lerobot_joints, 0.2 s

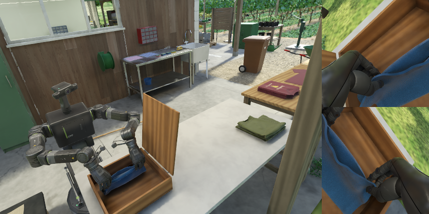R joints 105 9 -89 58 79 -67 31, 666 8 105, -11 -4 -99, 93 36 -11, 3, tips 21 34 125, 29 54 126, 6 51 127, -13 48 122, -28 49 109. L joints 95 35 -73 75 66 -78 35, 662 207 103, -11 1 -99, -99 6 11, 5, tips 18 -33 125, 21 -54 127, 1 -51 127, -13 -47 122, -28 -49 109. Torso joints 185. Base. Camera 1502 -128 982, -73 49 -47, 59 80 -9
{"right_j1.pos": 104.6, "right_j2.pos": 8.9, "right_j3.pos": -89.0, "right_j4.pos": 58.2, "right_j5.pos": 78.7, "right_j6.pos": -67.4, "right_j7.pos": 30.7, "right_grip.pos": 3, "right_thumb_x.pos": 21.3, "right_thumb_y.pos": 34.5, "right_thumb_z.pos": 125.0, "right_index_x.pos": 29.3, "right_index_y.pos": 53.9, "right_index_z.pos": 126.4, "right_middle_x.pos": 6.2, "right_middle_y.pos": 51.1, "right_middle_z.pos": 126.5, "right_ring_x.pos": -12.8, "right_ring_y.pos": 47.6, "right_ring_z.pos": 122.1, "right_little_x.pos": -27.7, "right_little_y.pos": 49.2, "right_little_z.pos": 109.2, "left_j1.pos": 95.5, "left_j2.pos": 34.9, "left_j3.pos": -73.4, "left_j4.pos": 74.7, "left_j5.pos": 65.8, "left_j6.pos": -77.8, "left_j7.pos": 34.7, "left_grip.pos": 5, "left_thumb_x.pos": 18.1, "left_thumb_y.pos": -32.7, "left_thumb_z.pos": 125.1, "left_index_x.pos": 20.7, "left_index_y.pos": -53.7, "left_index_z.pos": 126.6, "left_middle_x.pos": 1.0, "left_middle_y.pos": -51.2, "left_middle_z.pos": 127.1, "left_ring_x.pos": -12.7, "left_ring_y.pos": -46.9, "left_ring_z.pos": 122.2, "left_little_x.pos": -27.8, "left_little_y.pos": -49.3, "left_little_z.pos": 109.4, "t1.pos": 185.4, "forward.pos": 0.0, "left.pos": 0.0, "turn_left.pos": 0.0}

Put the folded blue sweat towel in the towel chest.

{"right_j1.pos": 102.9, "right_j2.pos": 8.2, "right_j3.pos": -89.3, "right_j4.pos": 56.1, "right_j5.pos": 77.1, "right_j6.pos": -64.6, "right_j7.pos": 29.7, "right_grip.pos": 0, "right_thumb_x.pos": 19.2, "right_thumb_y.pos": 67.3, "right_thumb_z.pos": 110.0, "right_index_x.pos": 20.0, "right_index_y.pos": 35.9, "right_index_z.pos": 117.7, "right_middle_x.pos": 5.1, "right_middle_y.pos": 40.7, "right_middle_z.pos": 121.0, "right_ring_x.pos": -12.8, "right_ring_y.pos": 47.9, "right_ring_z.pos": 122.0, "right_little_x.pos": -27.6, "right_little_y.pos": 49.8, "right_little_z.pos": 109.2, "left_j1.pos": 94.1, "left_j2.pos": 33.8, "left_j3.pos": -73.7, "left_j4.pos": 72.5, "left_j5.pos": 64.1, "left_j6.pos": -75.1, "left_j7.pos": 34.0, "left_grip.pos": 1, "left_thumb_x.pos": 18.6, "left_thumb_y.pos": -66.4, "left_thumb_z.pos": 110.3, "left_index_x.pos": 19.6, "left_index_y.pos": -32.7, "left_index_z.pos": 117.3, "left_middle_x.pos": 5.2, "left_middle_y.pos": -38.7, "left_middle_z.pos": 120.9, "left_ring_x.pos": -12.6, "left_ring_y.pos": -46.6, "left_ring_z.pos": 122.1, "left_little_x.pos": -27.7, "left_little_y.pos": -49.8, "left_little_z.pos": 109.4, "t1.pos": 185.4, "forward.pos": 0.0, "left.pos": 0.1, "turn_left.pos": 0.0}
